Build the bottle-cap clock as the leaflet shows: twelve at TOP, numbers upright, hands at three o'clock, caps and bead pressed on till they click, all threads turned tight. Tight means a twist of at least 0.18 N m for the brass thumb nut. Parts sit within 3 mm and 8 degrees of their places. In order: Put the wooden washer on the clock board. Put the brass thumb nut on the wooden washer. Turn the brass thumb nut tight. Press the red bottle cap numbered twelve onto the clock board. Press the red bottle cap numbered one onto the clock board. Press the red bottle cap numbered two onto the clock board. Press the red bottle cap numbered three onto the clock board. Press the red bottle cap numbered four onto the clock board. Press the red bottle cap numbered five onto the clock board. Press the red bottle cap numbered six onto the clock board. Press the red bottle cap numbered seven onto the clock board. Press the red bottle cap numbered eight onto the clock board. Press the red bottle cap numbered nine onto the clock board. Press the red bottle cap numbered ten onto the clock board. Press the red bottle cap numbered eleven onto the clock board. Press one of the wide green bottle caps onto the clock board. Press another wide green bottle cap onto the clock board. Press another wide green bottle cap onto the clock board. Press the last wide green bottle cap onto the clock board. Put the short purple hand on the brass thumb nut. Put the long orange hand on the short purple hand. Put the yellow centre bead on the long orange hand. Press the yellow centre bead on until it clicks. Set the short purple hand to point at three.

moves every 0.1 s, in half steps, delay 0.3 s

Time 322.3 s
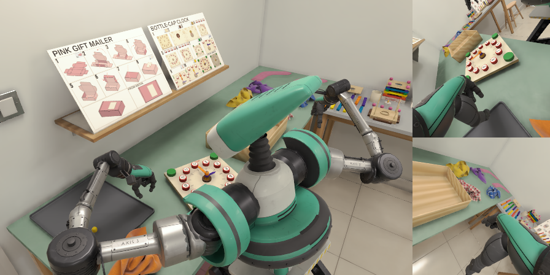C533 R624656522499600500512500599096t515488623i521606624m504606625r487607622l472604602e651657436 L437684432500600501432501427017t515476624i515431625m506457575r491460566l479461560e429637335

L401524440498492501500t501489498i501511498m500500497r500500497l501500497e506508487
L411526447499492502500t500502501i500499501m500500501r500500501l500500501e504508493
L432528460499492502500t500504501r500500501l500500502e501506498
L454528472499492502500i499494501l500500502
L473524484499494502500
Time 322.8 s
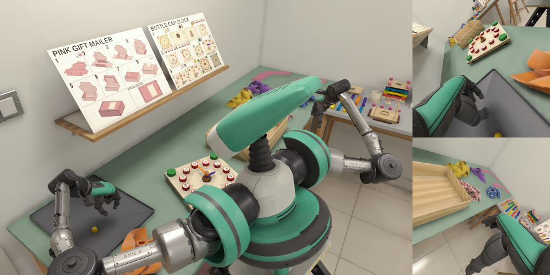C533 R624656522499600500512500599096t515488623i521606624m504606625r487607622l472604602e651657436 L409690414501600501437501422008t515470623i516437624m506457572r490460565l479461558e432640327

L489518495
L498512499498498499500
L500506500
L500502500500498500500
hold
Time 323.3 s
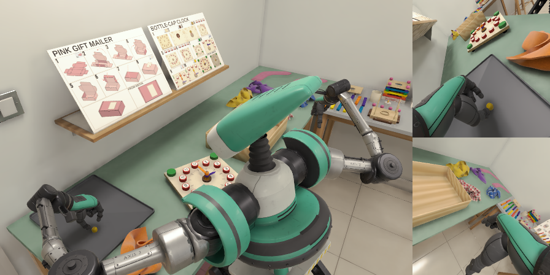C533 R624656522499600500512500599096t515488623i521606624m504606625r487607622l472604602e651657436 L398696407500600501442501419014t515474624i515433625m506457574r490460566l478461560e432641326

L500500500
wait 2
L500500500
L499504498
L495508495499500502500
L496508493
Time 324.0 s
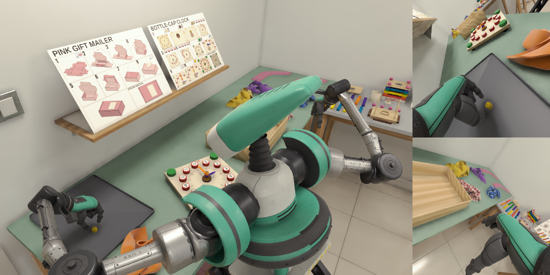C533 R624656522499600500512500599096t515488623i521606624m504606625r487607622l472604602e651657436 L398697407500600500443500418014t515474624i515433625m506457574r490460566l478461560e432641326

L499510496
L501510498
L500512500
L500512500
L500512500
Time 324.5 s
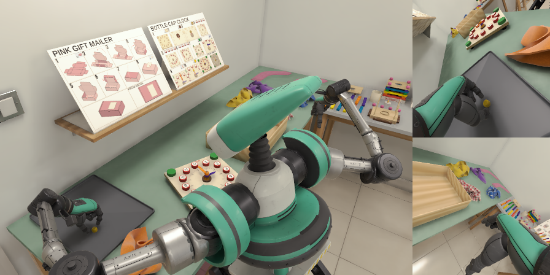C533 R624656522499600500512500599096t515488623i521606624m504606625r487607622l472604602e651657436 L398700406500600500443500418014t515474624i515433625m506457574r490460566l478461560e433642326

L500510500
L500510500
L500510500
L500500500
hold
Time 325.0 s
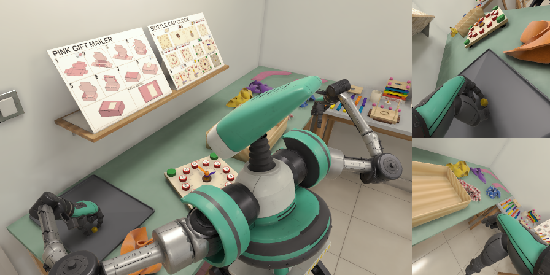C533 R624656522499600500512500599096t515488623i521606624m504606625r487607622l472604602e651657436 L397703406500600500443500418014t515474624i515433625m506457574r490460566l478461560e432642326

Li500499500
hold
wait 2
Lt500499500i500501500
Lt500496500i500504500
hold
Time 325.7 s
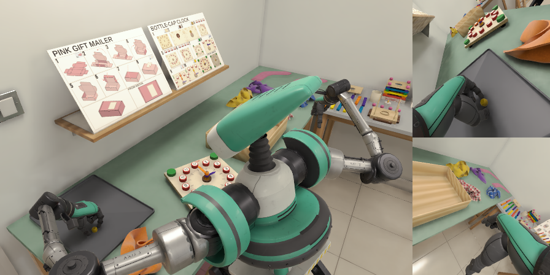C533 R624656522499600500512500599096t515488623i521606624m504606625r487607622l472604602e651657436 L397703406500600500443500418014t515474624i515433625m506457574r490460566l478461560e432642326

Li500504500
L500500500t500497500i500504500
Li500504500
Lt500497500i501505500
Lt500497500i501505500
Lt500499500i500503499
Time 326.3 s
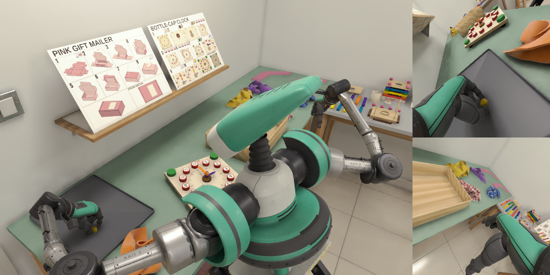C533 R624656522499600500512500599096t515488623i521606624m504606625r487607622l472604602e651657436 L397703406500600500443500418007t515469624i515437625m506457574r490460566l478461560e432642326

Lt500495499i500506498m500500498r500500498l500500498
Lt500492498i501508497m500500497r500500497l501500497
Lm500500497r500500497
Lt501491498i502508498m500500497r500500497l501499497
Li501508498m500500497r500500497
Lm500500497r500500497l500500498
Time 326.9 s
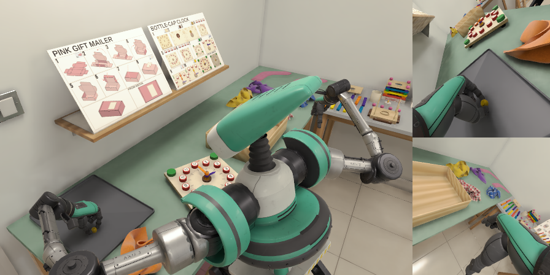C533 R624656522499600500512500599096t515488623i521606624m504606625r487607622l472604602e651657436 L397703406500600500443500418005t515468624i516440625m506456572r490460564l479461558e432642326

L500498500m500500497r500500497l500500498
L500490500
L502478501m500500497r500499498l500499498
L509462505
L518450511500498500500m500500497r500499498l500499498
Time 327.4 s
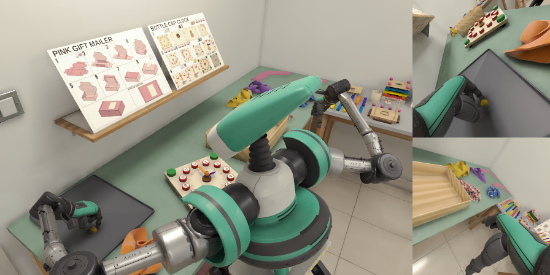C533 R624656522499600500512500599096t515488623i521606624m504606625r487607622l472604602e651657436 L397703406500600500443500418005t515468624i516440626m506456568r490460560l479460554e432642326

L541446524500496500500
L566450540500494500500
L587460554500494500500m500499499r499498499l500499500
L601470560500494500500
L608478564501494498500
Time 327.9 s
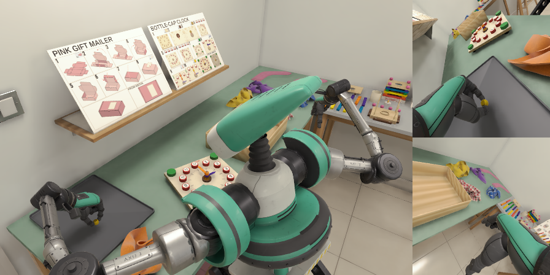C533 R624656522499600500512500599096t515488623i521606624m504606625r487607622l472604602e651657436 L402693409499600500444500417005t515468624i516440626m507456564r490459557l478459551e433641325

L608480566501494498500e487486523
L608482566499494498500
L608482566500492500500
L608484564500492500500
L608482564500494500500e479472565
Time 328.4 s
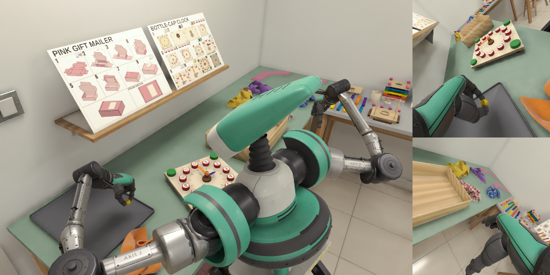C533 R624656522499600500512500599096t515488623i521606624m504606625r487607622l472604602e651657436 L428685426499600500449499414005t515468624i516440626m507455563r490457556l478458551e432639327

L606484566500494500500e480468576
L606484566500492500500e485464587
L606484566501492498500e491464595
L606484566502494501500e500458602
L603488563502494501500e510458605
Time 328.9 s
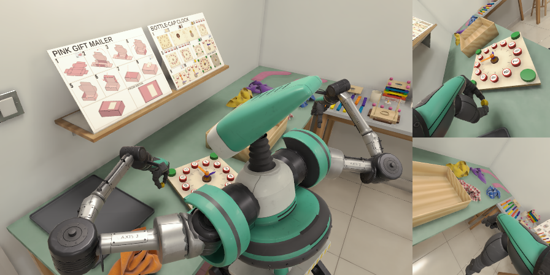C533 R624656522499600500512500599096t515488623i521606624m504606625r487607622l472604602e651657436 L456680444499600499454499411005t515468624i516440626m507455563r490457556l478458551e427633343

L595490560500492500500e518460603
L582498555500492500500e524466592
L568508546502492501500
L547518532502494501500
L528524518500494500500
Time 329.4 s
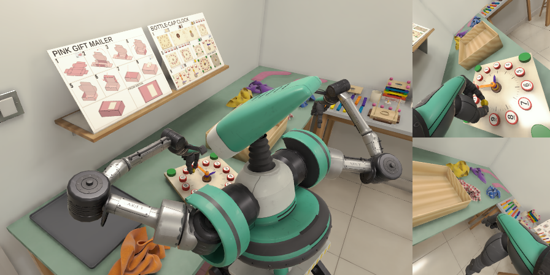C533 R624656522499600500512500599096t515488623i521606624m504606625r487607622l472604602e651657436 L485676462499600499460499408005t515468624i516440626m507455563r490457556l478458551e428622371

L512520510
L503512503502498499500
L498506499
L498504499
hold
